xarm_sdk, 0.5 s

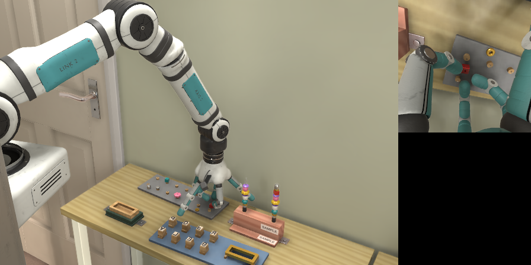R 536 -333 27, 0 0 -100, 81 59 0, 22, tips 0 -19 133, 112 -37 129, 11 15 133, -11 15 133, -112 -37 130. Base. Camera -585 -613 832, 86 25 -44, 28 -96 0
arm.set_servo_cartesian([536.1, -332.5, 27.0, 179.9, -0.2, 125.9])
arm.set_gripper_position(117)
arm.move_thumb(0.0, -18.9, 132.9)
arm.move_index(112.4, -36.8, 129.3)
arm.move_middle(11.1, 15.5, 132.7)
arm.move_ring(-11.1, 15.2, 132.7)
arm.move_little(-112.4, -36.6, 129.6)
base.move(0.0, 0.0, 0.0)

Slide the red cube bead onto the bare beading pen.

arm.set_servo_cartesian([535.6, -331.6, 10.1, 179.9, -0.2, 125.9])
arm.set_gripper_position(118)
arm.move_thumb(0.0, -18.8, 133.0)
arm.move_index(111.7, -36.4, 129.6)
arm.move_middle(11.2, 15.5, 132.7)
arm.move_ring(-11.0, 15.0, 132.7)
arm.move_little(-111.8, -36.4, 130.2)
base.move(-0.1, 0.2, 0.0)
